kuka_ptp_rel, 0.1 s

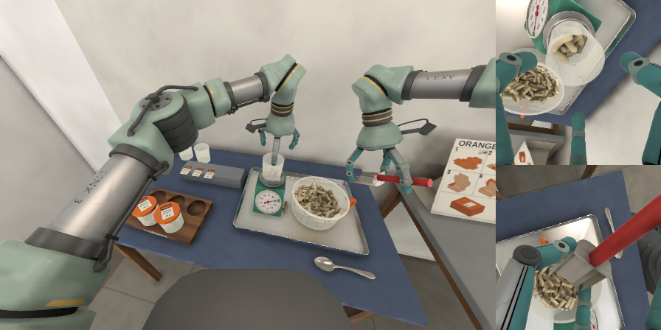R joints 128 40 -132 90 -111 131 46, 444 -373 1047, -36 -31 -88, -55 83 -7, 89, tips 0 -11 147, 68 41 144, -54 42 145. L joints 103 -6 -87 58 -125 112 74, 578 -100 1040, 17 -4 -99, 68 73 9, 96, tips 0 56 146, 48 -28 147, -49 -28 146. Torso joints 324. Base. Head 0 40. Camera 112 -3 1368, 76 0 -65, 0 -100 0

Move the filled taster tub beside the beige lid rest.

R: GRIP(74.7)
L: PTP_REL {A1 -0.89, A2 0.40, A3 -0.06, A4 1.05, A5 -0.41, A6 -0.61, A7 0.90}
L: GRIP(96.2)
